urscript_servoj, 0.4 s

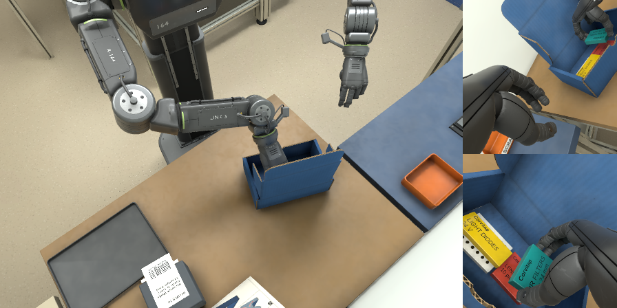R joints 73 8 -99 81 36 -73 89, 556 56 66, 0 0 -100, 100 -3 0, 51, tips 13 7 105, 20 70 105, 5 70 105, -8 36 47, -18 35 43. L joints 63 82 -78 116 77 -31 4, 488 299 159, 14 -9 -99, -83 53 -17, 22, tips 13 -22 104, 20 -57 105, 6 -57 106, -8 -34 55, -18 -33 50. Torso joints 801. Base. Camera 891 -197 938, -45 17 -88, 45 89 -6
servoj([1.2745, 0.1334, -1.7211, 1.4192, 0.6298, -1.2741, 1.5517]) # right
rq_move(95) # right
set_thumb([0.013, 0.007, 0.105]) # right
set_index([0.020, 0.070, 0.105]) # right
set_middle([0.005, 0.070, 0.105]) # right
set_ring([-0.008, 0.036, 0.047]) # right
set_little([-0.018, 0.035, 0.043]) # right
servoj([1.0992, 1.4352, -1.3664, 2.0195, 1.3493, -0.5446, 0.0616]) # left
rq_move(185) # left
set_thumb([0.013, -0.022, 0.104]) # left
set_index([0.020, -0.057, 0.105]) # left
set_middle([0.006, -0.057, 0.106]) # left
set_ring([-0.008, -0.034, 0.055]) # left
set_little([-0.018, -0.033, 0.050]) # left
set_torso([0.801])
set_base([0.000, 0.000, 0.0000])

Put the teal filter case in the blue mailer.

servoj([1.2034, 0.0494, -1.7463, 1.2594, 0.5877, -1.3035, 1.6963]) # right
rq_move(142) # right
set_thumb([0.014, 0.029, 0.102]) # right
set_index([0.020, 0.059, 0.105]) # right
set_middle([0.005, 0.059, 0.103]) # right
set_ring([-0.009, 0.036, 0.047]) # right
servoj([1.0994, 1.4352, -1.3663, 2.0205, 1.3485, -0.5446, 0.0627]) # left
set_thumb([0.013, -0.022, 0.105]) # left
set_base([0.000, 0.000, -0.0002])
